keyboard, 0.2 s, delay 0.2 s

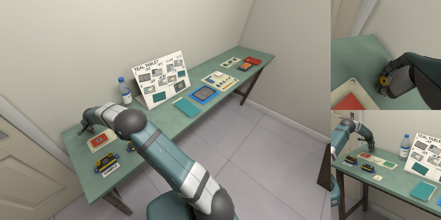R -466 677 497, -2 100 1, -81 -2 59, 21, tips 15 29 124, 24 64 126, 6 64 125. Base. Camera 693, 0 70 71, 100 0 0

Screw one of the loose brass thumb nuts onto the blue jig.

> r4 x15
